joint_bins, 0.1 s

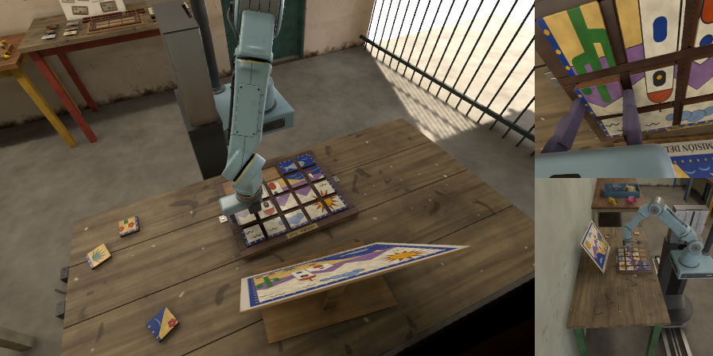R joints 102 47 -14 101 7 46 -49, -127 -477 37, 5 6 -100, 100 0 5, 51. Torso joints 530. Base. Camera -226 -899 656, 22 63 -75, 93 -37 -4

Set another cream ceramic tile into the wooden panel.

124 128 126 132 131 117 133 165 128 128 128 128
